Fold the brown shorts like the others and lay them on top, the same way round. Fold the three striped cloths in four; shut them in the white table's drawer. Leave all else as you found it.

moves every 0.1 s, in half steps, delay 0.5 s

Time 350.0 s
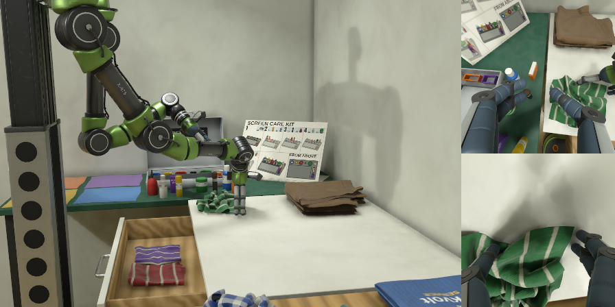C510 R505629699496600498503498400124t500425643i512570645m488562647e438553635 L477580750564574518517509402036t500527646i512474647m488475646e372566710

R499502489t500505501
R499502489
R497502490t500504501
R497500490
R496502488
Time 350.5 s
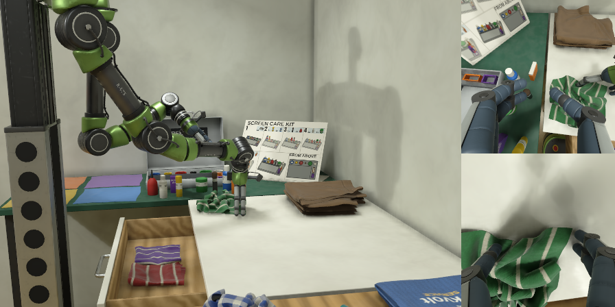C510 R505629697496600499503499400115t500432645i512565647m488563647e438553634 L477580750564574518517509402036t500527646i512474647m488475646e372566710

R496502488
R498502487500500500500
R499502489
R499502489t500502500
R498500492
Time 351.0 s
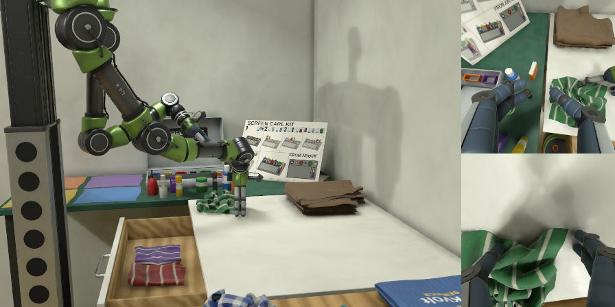C510 R506629695496600499503499400111t500435645i512564647m488563647e437554633 L477580750564574518517509402036t500527646i512474647m488475646e372566710

Rt500501500
hold
hold
hold
Rt500500501
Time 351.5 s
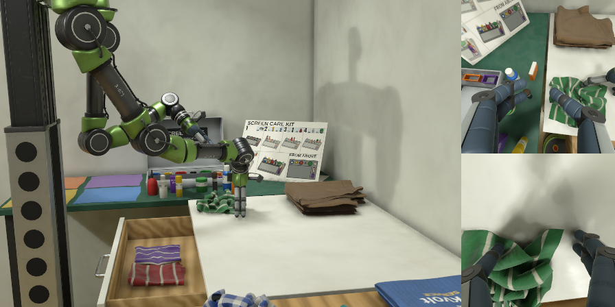C510 R506629694496600500503500400111t500436646i512564647m488563647e436554632 L477580750564574518517509402036t500527646i512474647m488475646e372566710

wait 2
R497502499
hold
R499498498t500503500i500496500m500496500
R499496498493500504500t500510500i500488500m500489500
R498494496486502507500t500511500m500489500
R498492501483500506500t500511500i500489500m500489500
R497492504484500504500t500511500i500488500m500489500
R499494507487500500500t500511500i500490500m500490500
R498494510488500499500t500504500i500495500m500495500
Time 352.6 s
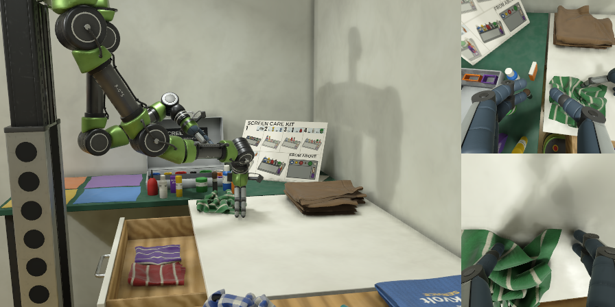C510 R506629693496600500503500400110t500436646i512563647m488563647e436555631 L477580749564574518517509402036t500527646i512474647m488475646e372566710

R498496510491500500500t500504500i500497500m500497500
R497496508493500499500t500503500i500497500m500498500
R499498507t500510499i500491499m500492499
R499500507496500500500t500518497i500485498m500485498
R499500507t500499500i500502500m500501500
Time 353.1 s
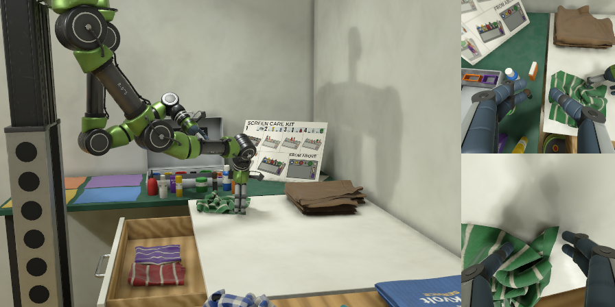C510 R506628694493599489503490401075t500453646i512545647m488545647e439552635 L477580750564574518517509402036t500527646i512474647m488475646e372566710

R497498508t500494501
R497498508
R496502506t500494500
R498502505502500499500t500495500i500501500
R497504504504500500500
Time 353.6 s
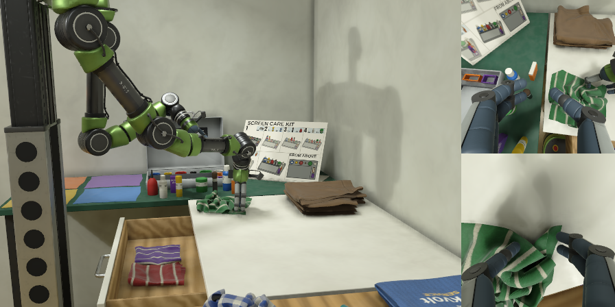C510 R506628695493599485503485401051t500466644i512534646m488534646e441550638 L477580750564574518517509402036t500527646i512474647m488475646e372566710

R497506504507500501500t500496500
R498506501511500499500
R497508499513500500500
R498508496513500500500
R498508496512502501500
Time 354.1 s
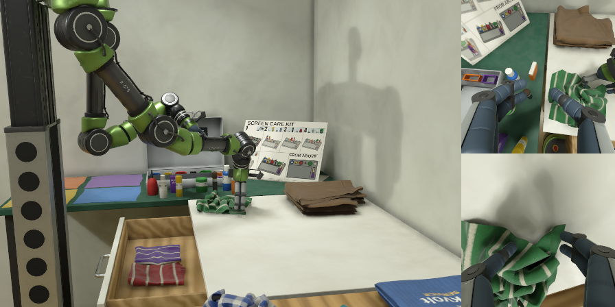C510 R505627697493599485503485401068t500457645i512542647m488542647e441549639 L477580750564574518517509402036t500527646i512474647m488475646e372566710

R498506496509502500500t500499501
hold
R496504497504500500500
Rt500500501
hold
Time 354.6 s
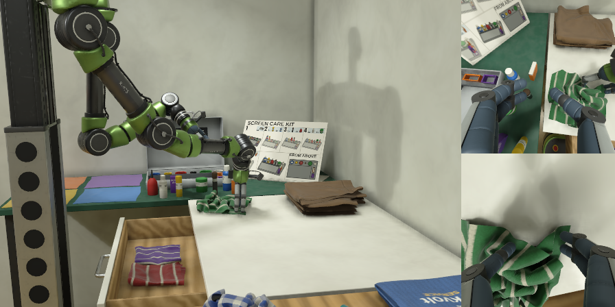C510 R505628698493599493503493400070t500455645i512542647m488542647e441550637 L477580750564574518517509402036t500527646i512474647m488475646e372566710

Rt500501500
hold
Rt500502499i500497500m500498500
Rt500506499i500494500m500495500
Rt500507500m500494500
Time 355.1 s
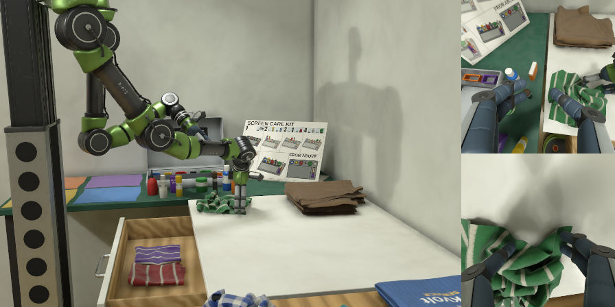C510 R505629698493600498502498400070t500455646i512542647m488542647e440551636 L477580750564574518517509402036t500527646i512474647m488475646e372566710

Rt500505500i500495500m500495500
R498504496t500504500i500496500m500496500
Ri500496500m500497500
Rt500502500
R498502496m500498500
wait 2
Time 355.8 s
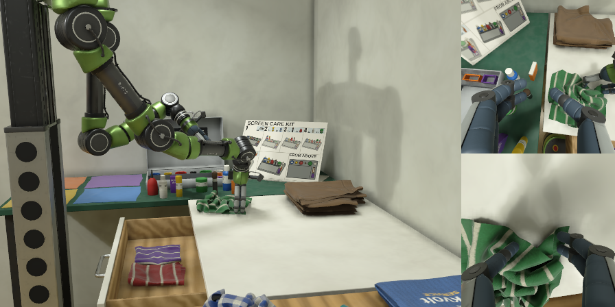C510 R505629698493600498502498400059t500461645i512537646m488536647e440552636 L477580750564574518517509402036t500527646i512474647m488475646e372566710

hold
R497502495t500495501i500506501m500506501
R498502492502500499500t500483501i500518501m500519501
R499502489t500476500i500526500m500526500
R499504489t500478499i500524499m500522499
R499504489t500483498i500519498
R499502489t500489498i500513498
R501500488t500493499
R501500488i500501500
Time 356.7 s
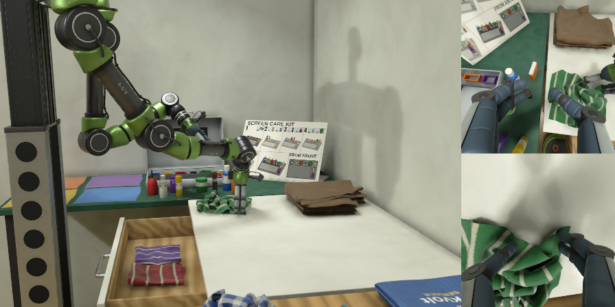C510 R506629698493600498502498400074t500453646i512544647m488545648e440552635 L477580750564574518517509402036t500527646i512474647m488475646e372566710

R501500488t500506502i500495502m500498501
R499502489t500515503i500488503m500493501
R499502489t500523504i500483503m500487502
R499504489t500525502i500482502m500484501
R499506489t500516501i500487501m500490500
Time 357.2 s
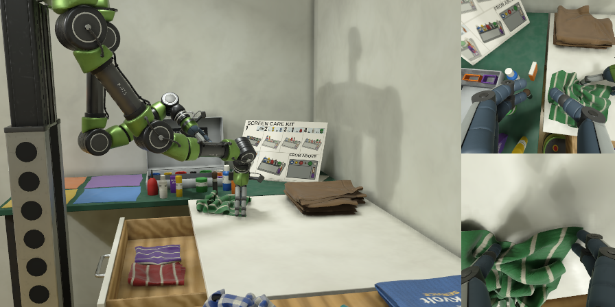C510 R506629696493600499502499400117t500431644i512568646m488562647e439552634 L477580750564574518517509402036t500527646i512474647m488475646e372566710

R500506487t500507499i500493499m500496499
R500506487i500494499m500498499
R500506487t500502499i500495499m500498499
R499504489t500502499
R499502489i500497499
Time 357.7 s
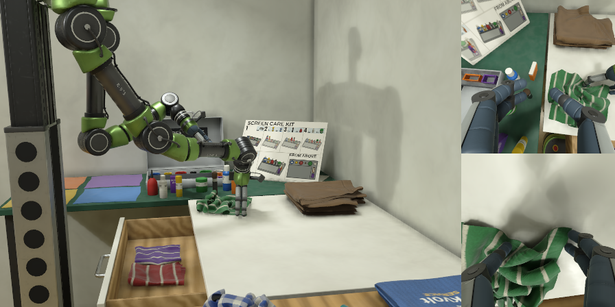C510 R506629694494600499502499400082t500451648i512553648m488548649e439553633 L477580750564574518517509402036t500527646i512474647m488475646e372566710

Rt500502499m500498499
R499502494t500495500i500503500m500505500
Rt500485500i500512500m500514500
R498502496t500477499i500520500m500519500
Rt500478498i500520499
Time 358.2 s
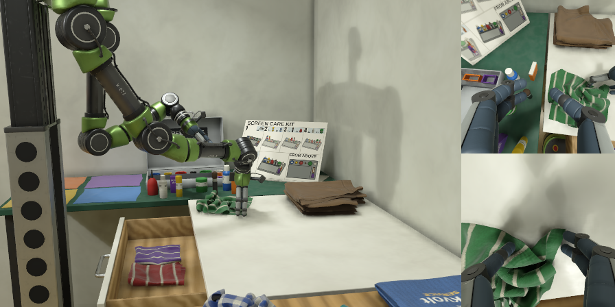C510 R507629692493600499502499400074t500455646i512546647m488544647e439553632 L477580750564574518517509402036t500527646i512474647m488475646e372566710

Rt500484497i500515498m500507499
Rt500492498i500505499
Rt500497500i500497501
Rt500501501i500494501
Rt500504501
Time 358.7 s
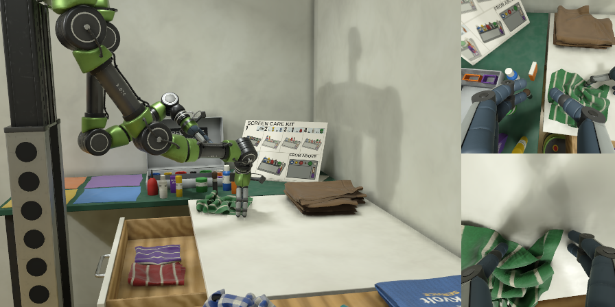C510 R507629691493600499502499400103t500438645i512559647m488558647e438553632 L477580750564574518517509402036t500527646i512474647m488475646e372566710

Rt500506501
Rt500507501
Rt500506501
Rt500506501
Rt500505501
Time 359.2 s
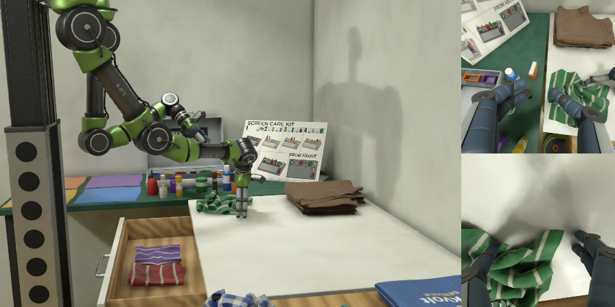C510 R507629691493600499502499400118t500427644i512564646m488562646e438553632 L477580750564574518517509402036t500527646i512474647m488475646e372566710

Rt500505501
hold
Rt500503501
hold
R499498498t500510500i500491500m500491500
R499494498t500512500i500488500m500488500
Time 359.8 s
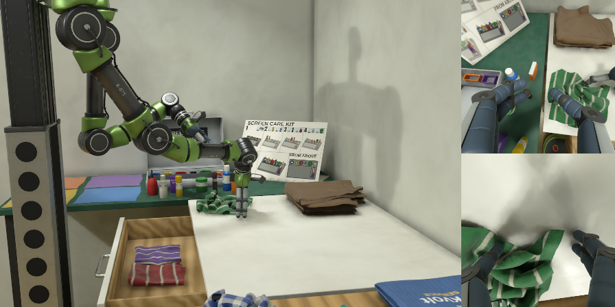C510 R507629691493600499502499400109t500436645i512562646m488562646e438553632 L477580750564574518517509402036t500527646i512474647m488475646e372566710

R499490498t500512500i500488500m500488500
R497484499t500512500i500488500m500488500
R497478499t500512500i500488500m500488500
R497476499t500512500i500488500m500488500
R499476498t500512500i500488500m500488500
R499476498t500512500i500488500m500488500
R499476498501498502500t500512500i500488500m500488500
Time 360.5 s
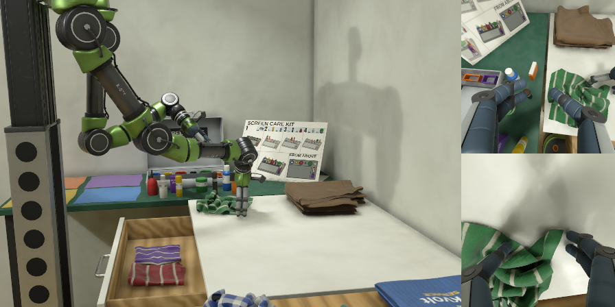C510 R507629691493600499502499400086t500448645i512552646m488551646e438554632 L477580750564574518517509402036t500527646i512474647m488475646e372566710

R499478498501494502500t500503500i500498500m500498500
R496480497503488501500t500514496i500489498m500489498
R496480497503484501500t500503500i500495500m500496500
R496482496504484503500t500512497i500491498m500491498
R495484494504484503500t500497502i500500501m500500501
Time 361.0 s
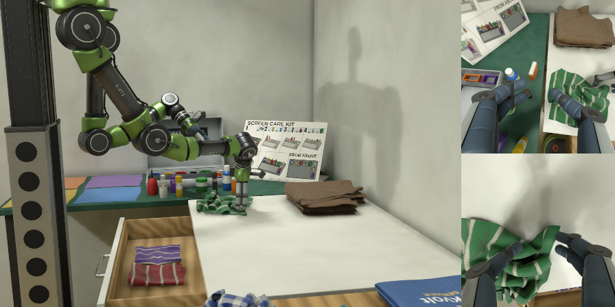C510 R507624691493600499502499400048t500468646i512533647m488533647e437554631 L477580750564574518517509402036t500527646i512474647m488475646e372566710

R494486492504484503500i500501501
R494488492503482501500
R495492494501482502500
R494494492499482503500t500499500
R494498492500484504500
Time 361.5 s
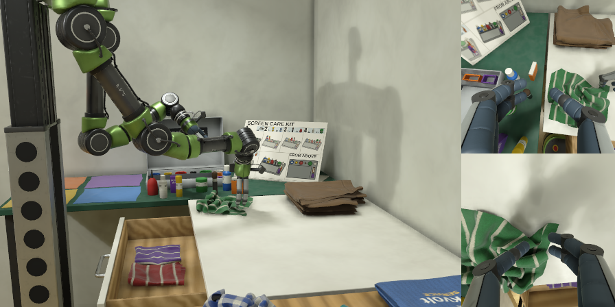C510 R507620691492600500511501401026t500480644i512523645m488523645e438554631 L477580750564574518517509402036t500527646i512474647m488475646e372566710

R494500492500484504500
R496502491499484503500
R496502491497484504500
R493504490497484504500
R494504492497484504500
